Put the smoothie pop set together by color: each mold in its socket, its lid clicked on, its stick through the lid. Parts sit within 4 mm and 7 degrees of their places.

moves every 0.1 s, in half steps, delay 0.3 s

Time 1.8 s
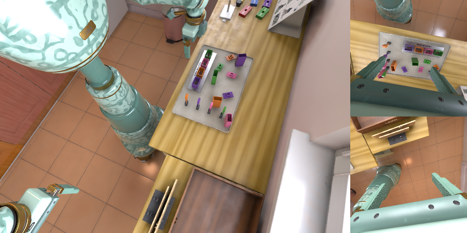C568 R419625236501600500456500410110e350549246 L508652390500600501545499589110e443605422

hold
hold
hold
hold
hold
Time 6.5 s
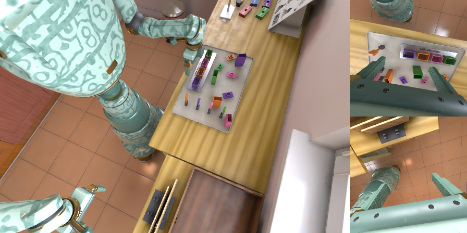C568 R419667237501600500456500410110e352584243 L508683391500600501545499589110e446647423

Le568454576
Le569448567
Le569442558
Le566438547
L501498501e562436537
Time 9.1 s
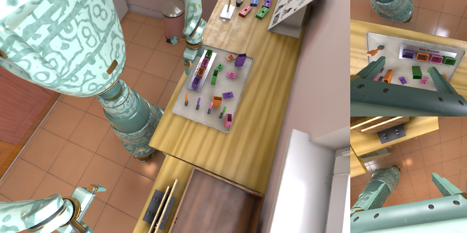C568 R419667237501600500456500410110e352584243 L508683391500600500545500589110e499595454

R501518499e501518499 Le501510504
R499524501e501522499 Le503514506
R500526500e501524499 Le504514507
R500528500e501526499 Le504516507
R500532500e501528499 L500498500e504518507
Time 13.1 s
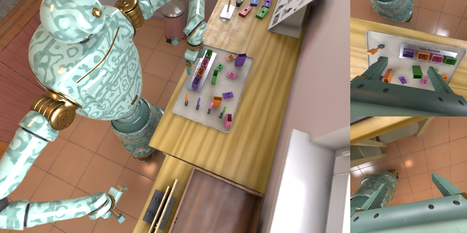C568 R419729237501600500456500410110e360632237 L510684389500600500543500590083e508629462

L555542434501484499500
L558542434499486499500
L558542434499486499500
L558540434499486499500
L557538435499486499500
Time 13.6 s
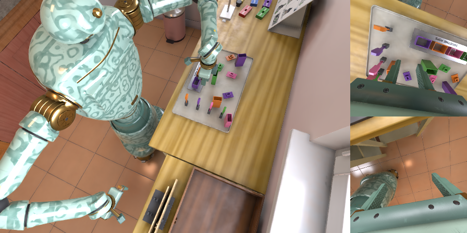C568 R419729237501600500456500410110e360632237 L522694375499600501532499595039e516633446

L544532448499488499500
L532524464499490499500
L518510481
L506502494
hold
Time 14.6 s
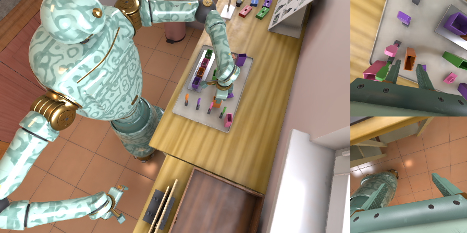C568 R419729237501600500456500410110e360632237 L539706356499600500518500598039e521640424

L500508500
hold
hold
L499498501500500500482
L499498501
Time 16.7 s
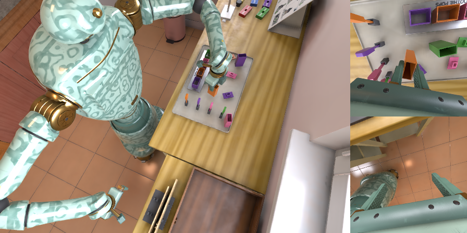C568 R419729237501600500456500410110e360632237 L533704371501600498571501571023e518641440

L485490538500538500500
L485492538501538501500
L485492538501538501500
L484490540500538500500
L484490540500538500500
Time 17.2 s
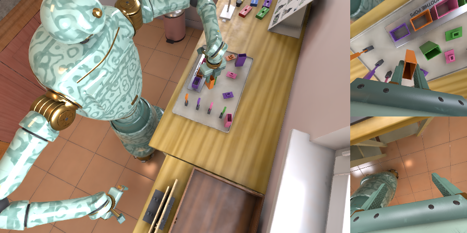C568 R419729237501600500456500410110e360632237 L530701381500600499591500541023e514641451

L485490538500538500500
L485492538500538500500
L484494537500538500500
L485494538501538501500
L485494538501538501500
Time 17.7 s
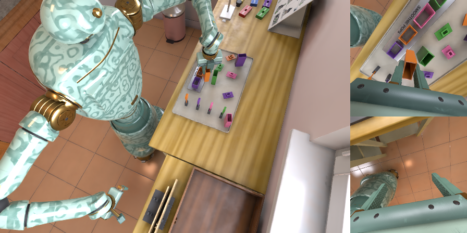C568 R419729237501600500456500410110e360632237 L526699391500600499600500507023e509640461

L485496538500538500500
L485502536500536500500
L488506530500532500500
L493506519500520500500
hold
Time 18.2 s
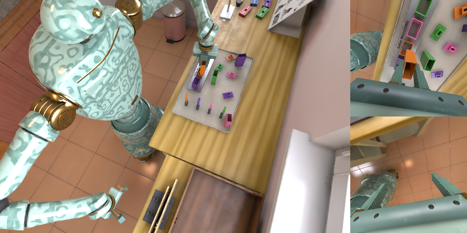C568 R419729237501600500456500410110e360632237 L522698401500600499596500472023e502639470

hold
hold
L496510501
L494520503500502500500
L496526501
L497526500
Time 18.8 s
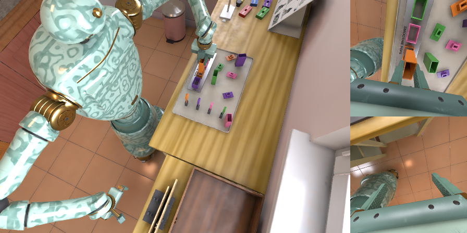C568 R419729237501600500456500410110e360632237 L521699404500600499592500460023e498639473

L500534500
L500540500
L499536501
L499524501
L499512501
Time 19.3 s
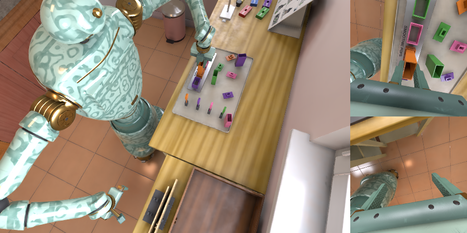C568 R419729237501600500456500410110e360632237 L520706405499600499591500460023e498641473

hold
R500500500
hold
L500502500500500500513
hold
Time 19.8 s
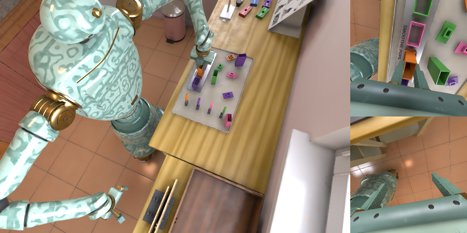C568 R419729237501600500456500410110e360632237 L520711405500600499591500459023e498643473

L500492500
L500468500500498500500
L504444499501496499500
L521428490501492499500
L543428475501488501503
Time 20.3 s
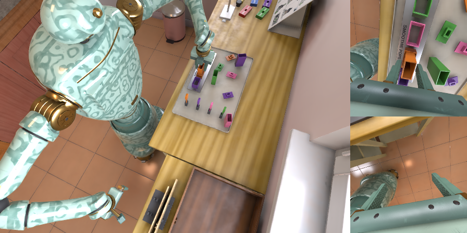C568 R419729237501600500456500410110e360632237 L520710405499600499591500460036e498643473

L567470462501486501500
L580520455503486500500
L566546463501488499500
L545546476501492499500
L521528490500496497500
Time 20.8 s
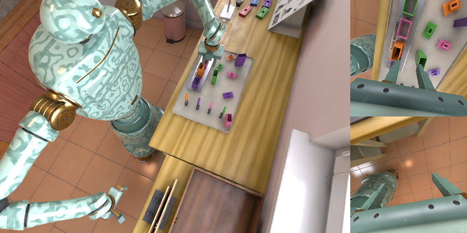C568 R419729237501600500456500410110e360632237 L531698399499600500595500468039e503640468

hold
hold
L500500500
L500504500
L499528499
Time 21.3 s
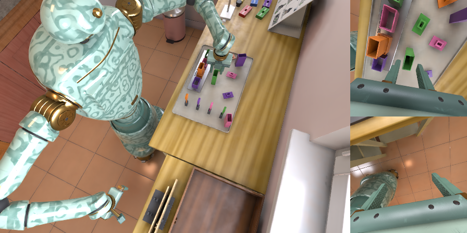C568 R419729237501600500456500410110e360632237 L539705394500600501596500473039e509644459

L497550500497500500500
L497544500
L499524501
L497508500
hold
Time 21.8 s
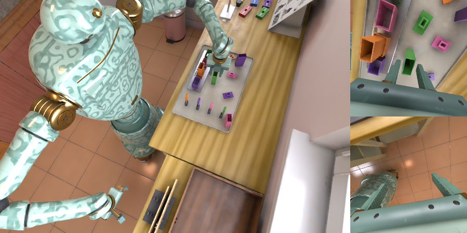C568 R419729237501600500456500410110e360632237 L539711394500600500596500473039e509647459

L500500500
L501500501500500500481
hold
hold
hold
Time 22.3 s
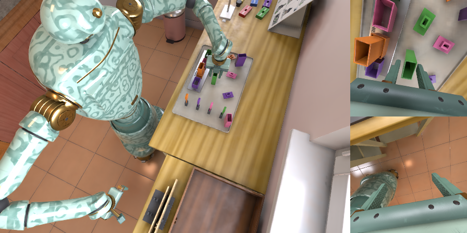C568 R419729237501600500456500410110e360632237 L539714394500600499596500473038e508648459

L499494501
L499472507500502500500
L498450517500504500500
L492440548500506500500
L489442581501508501500
L486456604501510501500
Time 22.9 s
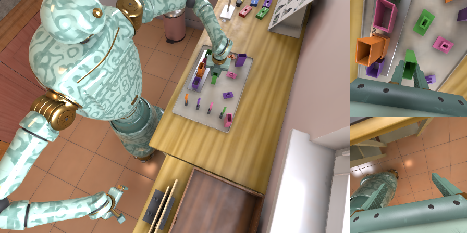C568 R419729237501600500456500410110e360632237 L539712395500600499596500473023e508647459

L485470611501510501500
L485480613501510501500
L485486611500510500500
L488498591
L493506565501504501500
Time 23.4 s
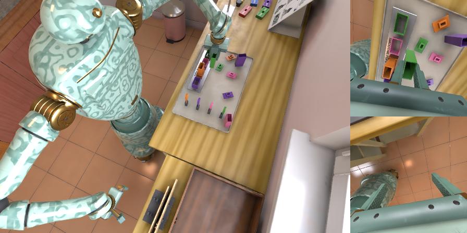C568 R419729237501600500456500410110e360632237 L537700412500600500594500467023e496639475

L498506534501504501500
hold
L499500501
hold
L499502499
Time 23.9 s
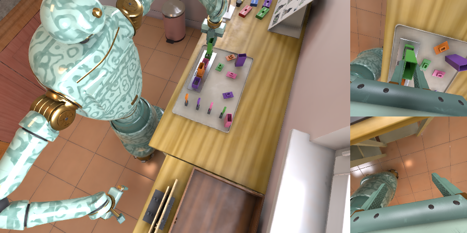C568 R419729237501600500456500410110e360632237 L534699436500600500592500460023e483634486

L497512500
L494522500499500499500
L494526500
L497526500
L500532500
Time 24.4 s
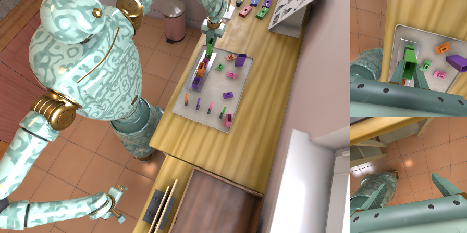C568 R419729237501600500456500410110e360632237 L534701436500600500592500460023e483634486

L500540500
L497536500
L500526500
L500512500
hold
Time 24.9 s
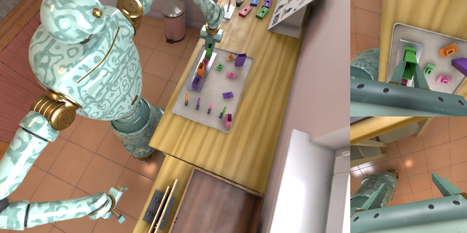C568 R419729237501600500456500410110e360632237 L533710436500600499592500460023e484635485

hold
L499502501500500500513
L499496501
L500474500
L501448499
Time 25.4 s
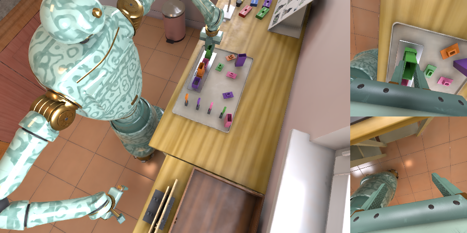C568 R419729237501600500456500410110e360632237 L533711436501600499592499460023e484635485

L508440497500512500500
L520444494500528500500
L537464488500536500500
L551484482500538500503
L558502480501538501500
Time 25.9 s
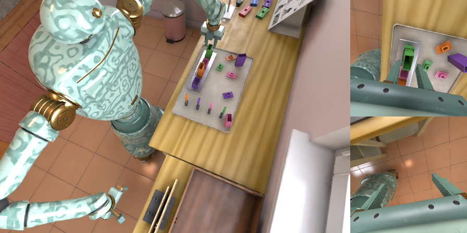C568 R419729237501600500456500410110e360632237 L534702435501600499589499455036e483634486

L558508480501540501500
L558510480500540500500e543512464
L558510480500538497500
L559510482500538497500
L556512482501540499500
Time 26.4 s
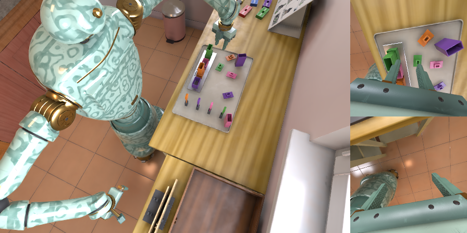C568 R419729237501600500456500410110e360632237 L548700431499600499567500426039e493638479

L558512480501540499500
L558512480501538499500
L558512480500538497500
L558512483500538497500
L555510483501536499500
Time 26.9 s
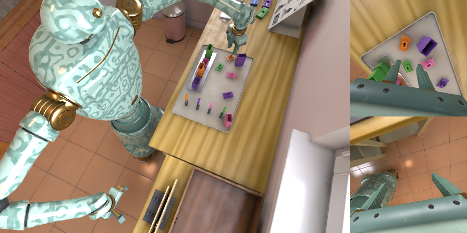C568 R419729237501600500456500410110e360632237 L564702425499600500537500407039e503642467

L546508486501530499500
L528504491500518497500
hold
hold
L499500501500500500500
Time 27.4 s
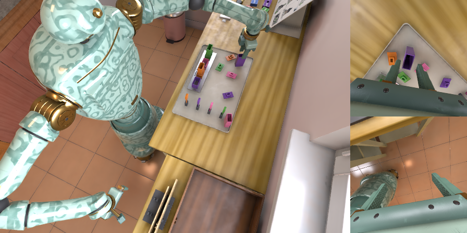C568 R419729237501600500456500410110e360632237 L577705421499600500507500400039e512646453

hold
hold
L494526503
L492550506500502500500
L494546506
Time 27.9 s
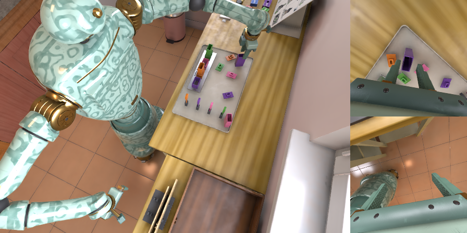C568 R419729237501600500456500410110e360632237 L578706421500600500505500400039e512646452

L499524501
hold
hold
hold
L500500500500500500481
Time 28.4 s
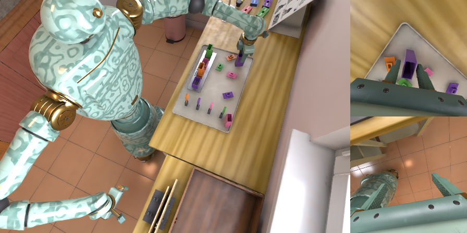C568 R419729237501600500456500410110e360632237 L577714421500600500504500400039e512650452

hold
hold
hold
L491488497500496500500
L479468491500488500500
L459454480500478500500e485472536
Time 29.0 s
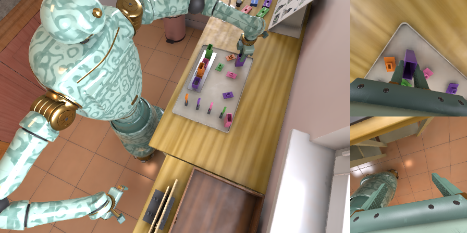C568 R419729237501600500456500410110e360632237 L577714421500600500504500400023e512650452

L431450467500468500500e481466546
L416452458500462500500
L410454455499460501500
L410454455499458501500
L410456455500458503500
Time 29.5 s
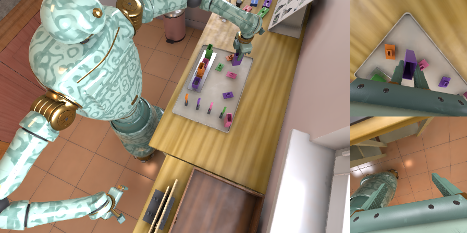C568 R419729237501600500456500410110e360632237 L568706417500600500519500402023e509645458

L409456454500460503500
L410456455500460503500
L410454455500458500500
L410454455500458500500
L410458452500460503500
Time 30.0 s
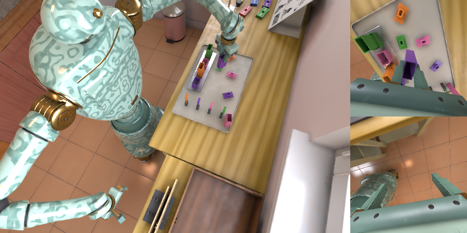C568 R419729237501600500456500410110e361632237 L545694405501600500553500415023e505639466

L410464452500460503500
L420496459500460503500
L441546471500460503500
L466574484499468501500
L484574493500482500500
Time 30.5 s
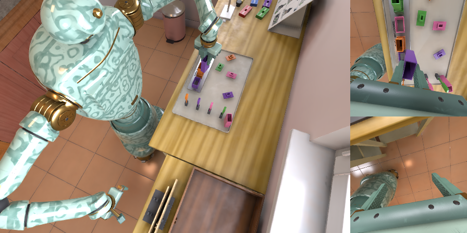C568 R419729237501600500456500410110e361632237 L521684393501600500580499440023e507633464

L496550499
L500522500
hold
hold
hold
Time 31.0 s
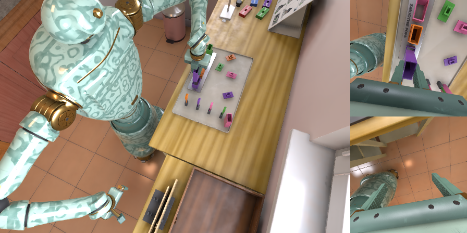C568 R419729237501600500456500410110e361632237 L513698389500600501592500460023e509639461

hold
hold
L499498501
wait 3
L500510500497498500500
L501522499
L501526499497500500500
L500526500
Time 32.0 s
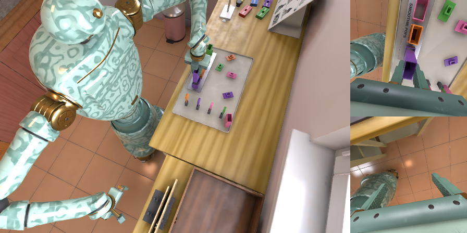C568 R419729237501600500456500410110e361632237 L513699389500600500592500460023e509639461

L500532500
L499540501
L500536500
L500526500
hold
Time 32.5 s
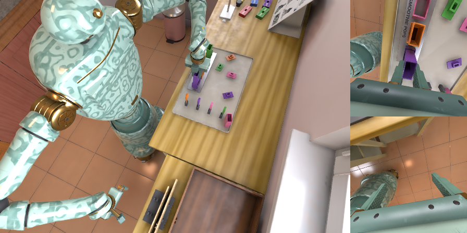C568 R419729237501600500456500410110e361632237 L513706389500600499592499460023e508643461

L499502501
hold
hold
L499500501500500500513
L500494500
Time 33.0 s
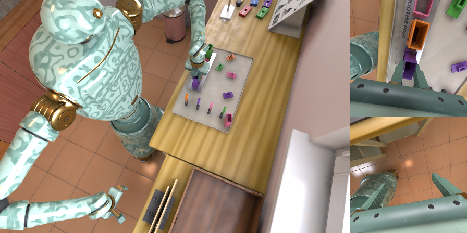C568 R419729237501600500456500410110e361632237 L513711389500600499592499460023e508645461

L500474500
L501450496
L511432480500496500500
L525426460501490501500
L540446436501488501500e540468436
L551470418500488500503
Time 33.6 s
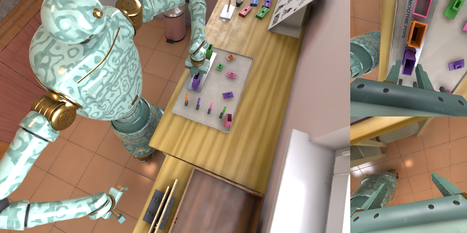C568 R419729237501600500456500410110e361632237 L513706389500600498592499460036e508643461

L556486410500488500500
L556490410501488499500
L556490410501488499500
L556490410499488499500
L558492408499488499500
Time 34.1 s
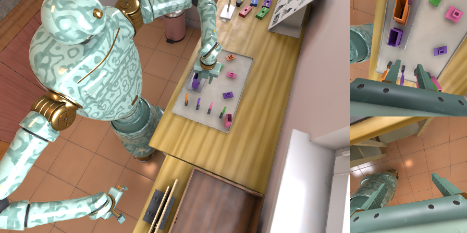C568 R419729237501600500456500410110e361632237 L524694371499600499595500470039e517637444

L558492408499488499500
L556494410500488497500
L555500411500488497500
L547528426499488499500
L536558446499488499500
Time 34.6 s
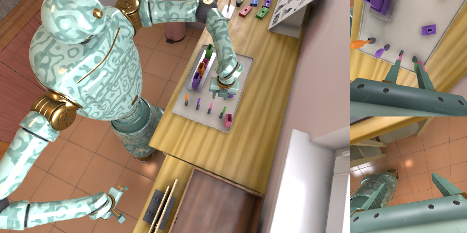C568 R419729237501600500456500410110e361632237 L539692347499600500598501480039e521636417

L521568473
L507558493499496496500
L501536501
hold
hold
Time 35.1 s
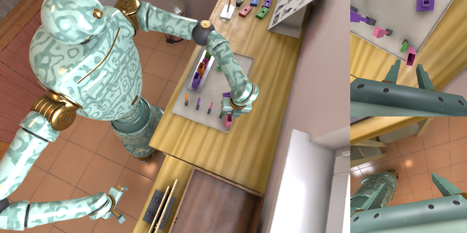C568 R419729237501600500456500410110e361632237 L549701330498600500600502490039e517641394

L499500501
hold
hold
L503506500
L506516500499502501500
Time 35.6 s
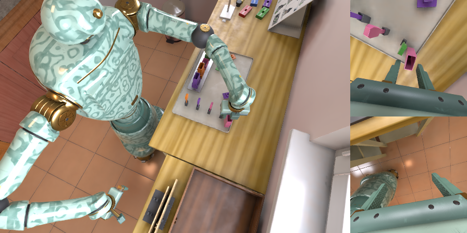C568 R419729237501600500456500410110e361631237 L549705330500600500600500491039e517644395

L503534500
L501544501
L500534500
L500518500
hold
